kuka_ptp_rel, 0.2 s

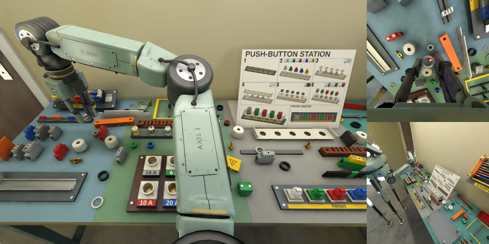R joints -19 110 -83 80 -71 99 14, 492 496 123, 0 1 -100, 100 -4 0, 30. Torso joints 568. Base. Camera 232 31 483, 67 27 -69, 38 -93 0

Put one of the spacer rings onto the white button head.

PTP_REL {A1 9.07, A2 0.27, A3 2.95, A4 9.75, A5 1.68, A6 -0.51, A7 1.22}
GRIP(20.2)
